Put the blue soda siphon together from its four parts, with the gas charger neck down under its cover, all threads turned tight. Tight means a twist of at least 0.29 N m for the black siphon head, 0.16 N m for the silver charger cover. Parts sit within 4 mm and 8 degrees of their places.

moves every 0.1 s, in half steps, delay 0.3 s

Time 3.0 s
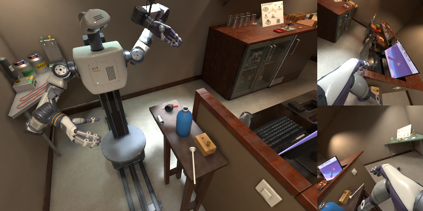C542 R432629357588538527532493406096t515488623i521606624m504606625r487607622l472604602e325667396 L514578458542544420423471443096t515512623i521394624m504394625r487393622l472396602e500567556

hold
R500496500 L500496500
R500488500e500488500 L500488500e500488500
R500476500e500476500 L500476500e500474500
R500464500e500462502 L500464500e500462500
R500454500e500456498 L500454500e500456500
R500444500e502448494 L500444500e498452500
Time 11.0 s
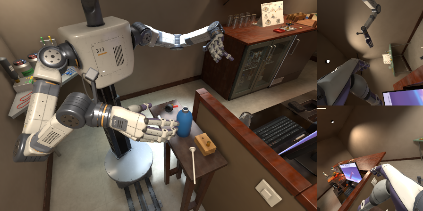C542 R498583330574538556562493422096t515488623i521606624m504606625r487607622l472604602e384622330 L576594428542542420569543559096t515512623i521394624m504394625r487393622l472396602e521615533

L521596560478468568500
L515586555481472559500e432538502
L510576551484476549500e440532501
L504562545489480539500e450522502
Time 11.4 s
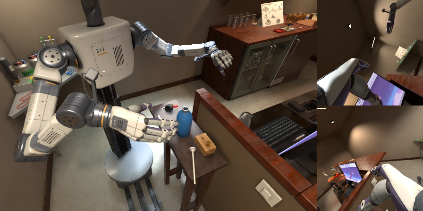C542 R498583330574538556562493422096t515488623i521606624m504606625r487607622l472604602e384622330 L582613438535550421523577559096t515512623i521394624m504394625r487393622l472396602e509625535

L503552536491484531500
L502536526492488521500
L501520514
L500506506500498504500
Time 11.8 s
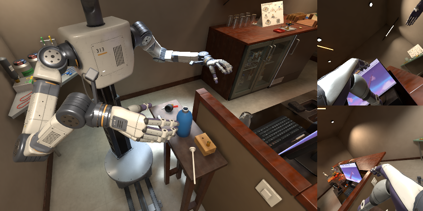C542 R498583330574538556562493422096t515488623i521606624m504606625r487607622l472604602e384622330 L584630450530553421480585549096t515512623i521394624m504394625r487393622l472396602e495632536

L500500500
hold
hold
hold
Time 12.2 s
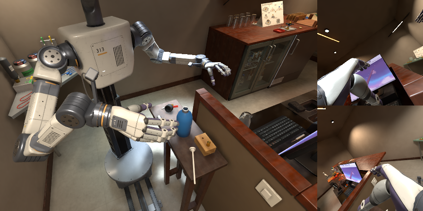C542 R498583330574538556562493422096t515488623i521606624m504606625r487607622l472604602e384622330 L584633453529553421472584546096t515512623i521394624m504394625r487393622l472396602e493632536

Rm500498500
Ri498500500m500481499r500489501l500498501
Ri496500500m500456485r500458494l502476507
Ri495500500m502446462r502437467l506446496
Rm502461457r503451448l507440468
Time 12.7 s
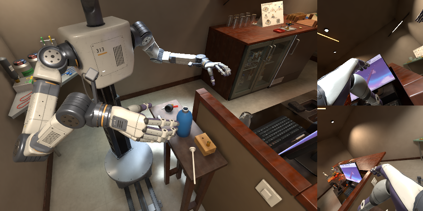C542 R498583330574538556562493422096t515488623i521606624m504604625r487606622l472604602e384622330 L584633452529554421472584546096t515512623i521394624m504394625r487393622l472396602e493632536

Ri498500500m502484471r502479458l505464455
Rl501490466
Rm500499494
Rm500500495r500500498l500502495
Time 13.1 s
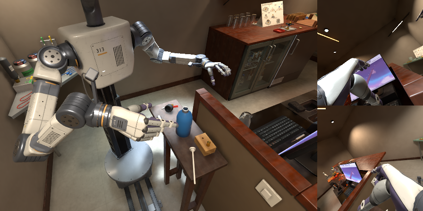C542 R498583330574538556562493422072t515488623i516604624m506544581r490539574l479538576e384622330 L584633452529554421472584546096t515512623i521394624m504394625r487393622l472396602e493632536

Rr500500498l500501497
Rr500500498l501500498 Li501500500r500511501l500502501
Rr500500498 Li502500500m501500500r500542494l502524507
Li502500500m502500500r502563467l506554496
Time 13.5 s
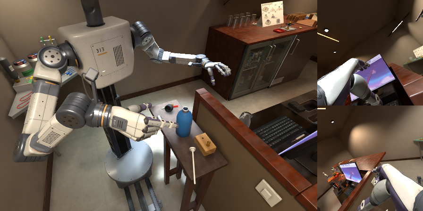C542 R498583330574538556562493422072t515488623i515606624m506544575r490539569l478539561e384622330 L584633452529554421472584546096t515512623i521394624m504394625r487393622l472396602e493632536

Rr500501499 Lm502500500r503549448l507560468
Rr500501499 Lr502521458l505536455
Ll501510466
hold
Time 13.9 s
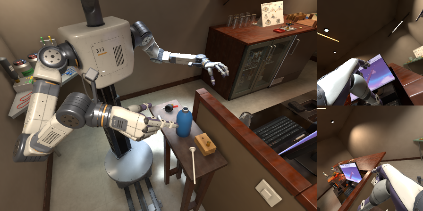C542 R498583330574538556562493422072t515488623i515606624m506544574r490539567l479539560e384622330 L584633452529554421472584546096t515512623i523394624m505394625r489451601l476440605e493632536

Rt500501500i500499500 Lt500499500i500501500m500501500r500499495l500499495
R505512506496498502500t500512502i500489502 L490504505500498504500t500488501i500515501m500512500r500499496l501499497
R513528515490494505500t500514501i500487501 L471512516501496508500t500488501
R524550528483490509500t500514501i500485501 L448524526503494514500t500487501i501511500m500512500
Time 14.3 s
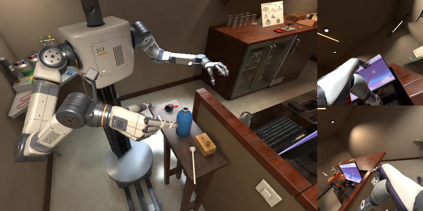C542 R498583330574538556562493422072t515488623i515605624m506544574r490540567l479539560e384622330 L584633452529554421472584546096t515512623i523395624m506394625r490461570l478462562e493632536

R533568539475486510500t500511500i500488500 L429534534502492520500t500494500m500505500
R540582549471484512500t500512500i500488500 L416542539502492526500t500498500i500501500m501500500
R542586552469482513500t500513500i500489500 L412546541502490526500t500492500i500504500m500503500r500500499l500500499
R542590552469482513500t500506500i500495500r500500499l500500499 L411550539504490528500t500499500i499500500m500503500r500500499
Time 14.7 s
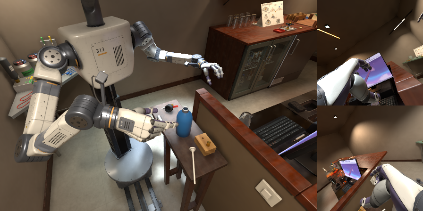C542 R502593335568548555568488428045t515505625i515587626m506544574r490540567l479539560e386623331 L575638457527557423462580546073t515497624i524410625m506408625r490460566l479461560e482630541

R542590550469482513500t501519497i501482497m500500497r500500497l500501498 L411552537504490528500i500499500r501500500e404468516
R542590550469482513500t500502500i500498500m501500500r500500499l500501500 L411554535504492528500r500500501
R544590550469482513500t500505499i500494499m500500501e543518518 L411556533502492526500l500500501
R542590550469484513500t499493501i499507501r500500501l500500501e545520520 L413558529504492526500
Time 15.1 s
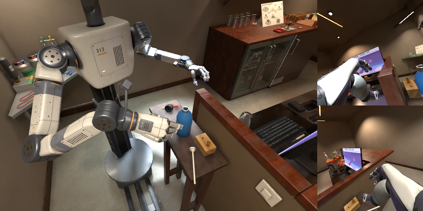C542 R510611345556565551578480440024t515519624i516573625m506544573r490540565l479539559e391626333 L557648465521563426444570544068t515494624i523411625m506411625r490460566l479461559e463624546

R542592550471484514500e544518522 L415562527504492526500
R542592550471484514500 L416566523504492528500
R542592550471484514500t500499500 L418568519502492526500
R540594549471484512500 L420570516504492526500
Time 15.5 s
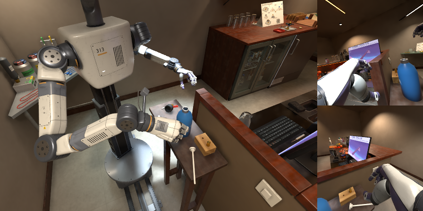C542 R518630355543580541586476455025t515519624i515574625m506544574r490540566l479540559e400630337 L539660471513568428430558542070t515495624i524411625m506411625r490460567l479461560e446617546

R540596547471484512500 L425572510504492524500
R540596545473486512500 L436570503502492522500
R540594545473486512500e551518538 L446566496503494518500e472508480
R539596543475486510500 L459556489503496512500e482514480
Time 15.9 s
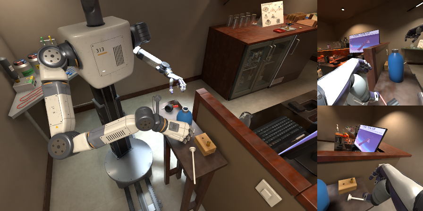C542 R526650365532590529593477470027t515518624i515576625m506544574r490540566l479539559e409632341 L522674475505571430418543538070t515495624i524411625m506411625r490460567l479461560e435612544

R537596541477488508500e548504528 L471548484501498508500e491516483
R531590535481490508500e547484510 L481538482502498506500e499516488
R528580526483492507500e546480506 L491530483
R520572522488494505500e535494515 L497518488
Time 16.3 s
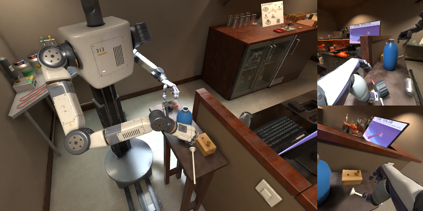C542 R534670373523596515597480483027t515518624i515576625m506544574r490540566l479539559e419635348 L513686473501572431413535535070t515495624i524411625m506411625r490460567l479461560e431615540

R517560515494496502500e524506524
R511546511496498502500
R507536507 L498500500
R504524504
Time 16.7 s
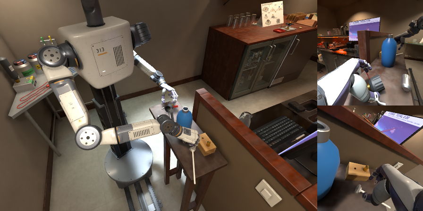C542 R538685377518598507598483489027t515518624i515576625m506544574r490540566l479539559e427633351 L512690470500573431412533535070t515495624i524411625m506411625r490460567l479461560e431617538

R502512500
hold
hold
R500502500
